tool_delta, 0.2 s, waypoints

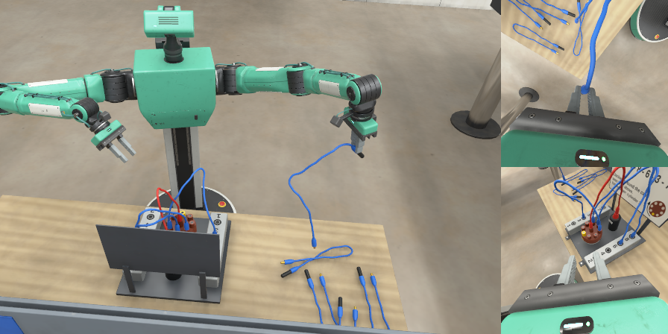R -393 907 1070, 67 67 -32, -44 0 -90, 34. L 358 744 955, 14 99 6, -35 -1 94, 15. Base. Camera 1219, 3 66 75, 100 -4 0

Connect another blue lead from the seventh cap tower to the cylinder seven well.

R500500500499500500500 L510524493500499500485 B500500500
